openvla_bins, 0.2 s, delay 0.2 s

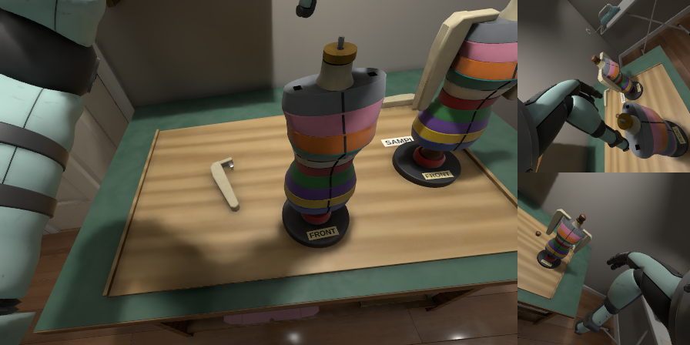R 436 -45 25, 13 51 85, 19 -86 48, 81, tips 13 -20 98, 18 98 99, 3 99 100. L 78 -154 194, 11 62 78, -84 48 -26, 58, tips 12 9 104, 13 -87 104, 5 -36 63. Base. Head 18 31. Camera 441, -10 -65 -75

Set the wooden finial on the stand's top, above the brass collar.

128 128 128 128 128 128 255 128 128 128 128 128 128 128 128 128 137 107 147 127 127 127 96 128 122 128 128 135 128 128 128 128 128 128 128 128 128
